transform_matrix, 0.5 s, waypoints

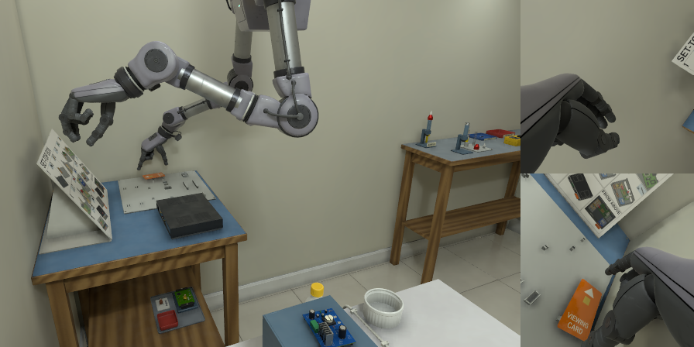R 414 -434 61, 8 -19 -98, 95 32 1, 70, tips 15 -11 123, 26 104 125, 5 44 74, -11 40 66, -27 37 60. L 437 314 372, 35 14 -93, -94 10 -33, 14, tips 15 -32 124, 22 -62 125, 5 -61 126, -11 -40 66, -27 -37 60. Base. Camera 188 1105 566, -14 -93 -34, -99 15 1
right matrix: -0.309 0.948 0.077 0.414 0.928 0.318 -0.193 -0.434 -0.207 0.012 -0.978 0.061; gripper: 0.070; thumb: 0.015 -0.011 0.123; index: 0.026 0.104 0.125; middle: 0.005 0.044 0.074; ring: -0.011 0.040 0.066; little: -0.027 0.037 0.060
left matrix: -0.049 -0.937 0.347 0.437 -0.985 0.103 0.139 0.314 -0.165 -0.335 -0.928 0.372; gripper: 0.014; thumb: 0.015 -0.032 0.124; index: 0.022 -0.062 0.125; middle: 0.005 -0.061 0.126; ring: -0.011 -0.040 0.066; little: -0.027 -0.037 0.060
base: 0.000 0.000 0.000

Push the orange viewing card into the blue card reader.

right matrix: -0.311 0.948 0.070 0.414 0.927 0.319 -0.197 -0.435 -0.209 0.004 -0.978 0.020; gripper: 0.060; thumb: 0.015 -0.001 0.124; index: 0.026 0.099 0.126; ring: -0.012 0.040 0.066; little: -0.027 0.037 0.059
left matrix: -0.049 -0.937 0.346 0.437 -0.985 0.103 0.139 0.314 -0.165 -0.334 -0.928 0.372; thumb: 0.015 -0.031 0.124; index: 0.022 -0.061 0.125; ring: -0.012 -0.040 0.066; little: -0.027 -0.037 0.059
